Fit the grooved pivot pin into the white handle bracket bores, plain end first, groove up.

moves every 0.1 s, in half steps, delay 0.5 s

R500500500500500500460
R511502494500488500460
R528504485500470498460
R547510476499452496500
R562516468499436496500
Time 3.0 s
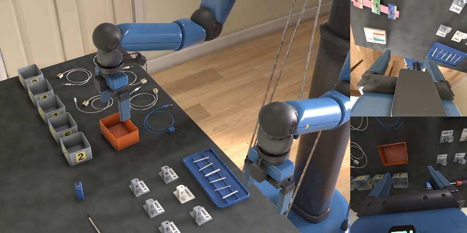C539 R458719520500600500560500420094e523675565 L553719439500600500440500580094e609685490

R571520462497426496460
R576524459497418494460
R578528457497414494464
R576530459497414494500
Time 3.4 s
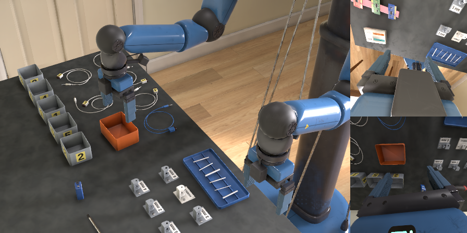C539 R462719518501600500572499430086e525676564 L553719439500600500440500580094e609685490

R574530459495414495500
R575532461495414493500
R573534462495412493500
R571534462493412493500
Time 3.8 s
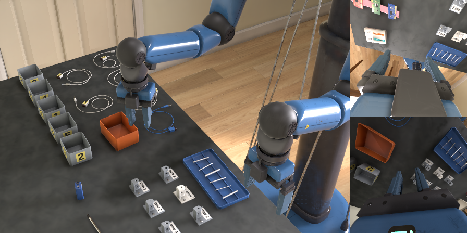C539 R478724509504600500598496482028e532679564 L553719439500600500440500580094e609685490

R569536462493412493500
R569538464493412493500
R565538465491412493500
R562540468490412491500
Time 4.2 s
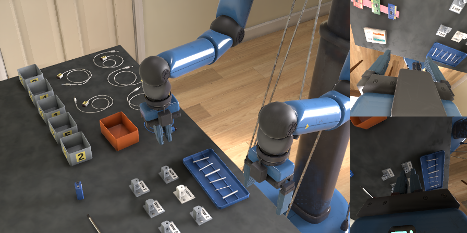C539 R495732500508600502588492547014e538680563 L553719439500600500440500580094e609685490

R554540473492418491500
R543534477493430493500
R532528485493444495500
R520522489495458495500
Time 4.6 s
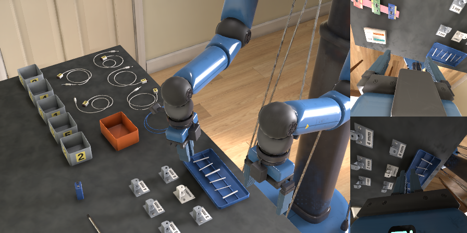C539 R511740492512599504537492592014e543680560 L553719439500600500440500580094e609685490

R511516494495474497500
R506510497498486498500
R504506501500492498500
hold
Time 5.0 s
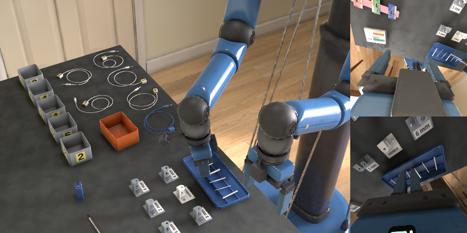C539 R522749486515599506479497598014e545679555 L553719439500600500440500580094e609685490

hold
hold
R498508500
R498516500498502500500
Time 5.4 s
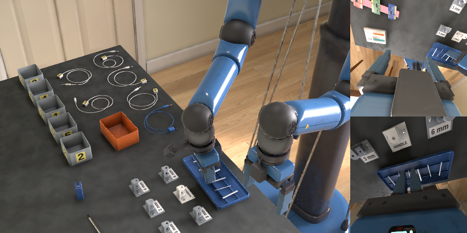C539 R524752485516598507462499592014e545678553 L553719439500600500440500580094e609685490

R500518500
R500518502
R500514500
R500508500
R500504500
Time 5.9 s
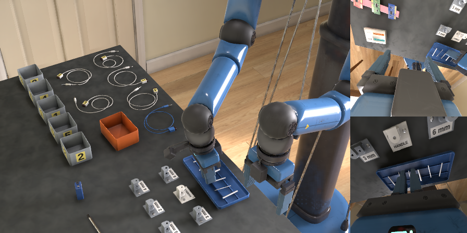C539 R524753485516598507461500592014e545678553 L553719439500600500440500580094e609685490

R500502500
hold
hold
R500500500500500500486
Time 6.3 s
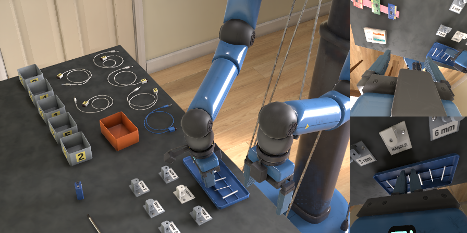C539 R524757485516598506462500592014e544678553 L553719439500600500440500580094e609685490

hold
hold
hold
hold
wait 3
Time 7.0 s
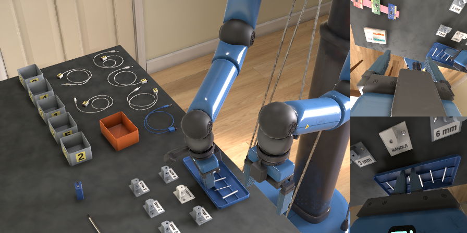C539 R524758485516598506462501592014e544677552 L553719439500600500440500580094e609685490

R500486500
R500472500501502504500
R496462499505506517500
R491456497509510533500
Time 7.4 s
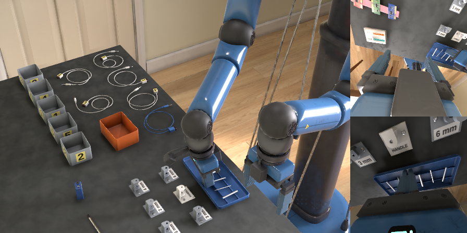C539 R524758485516598506462501592003e544677552 L553719439500600500440500580094e609685490

R485454494510512547500
R478454491507512556500
R476458488501510559500
R476464488498508561500
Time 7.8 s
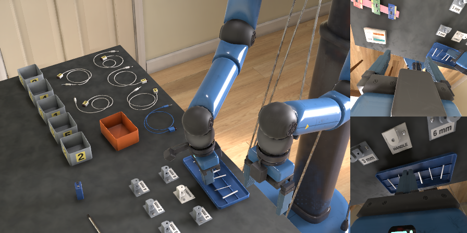C539 R523753485513599506463499593003e545678553 L553719439500600500440500580094e609685490

R476470490492504562500
R478472487486498561500
R478474487481492558500
R478476487479488556500
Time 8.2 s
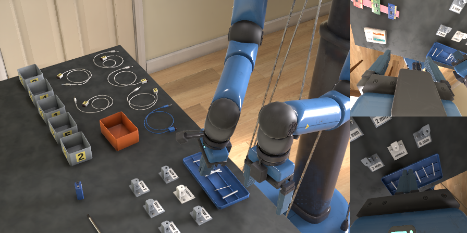C539 R520743484478597512475482595003e551679554 L553719439500600500440500580094e609685490

R478482487476482554500
R476486488474476551500
R476490488473468547500
R476494488475464543500
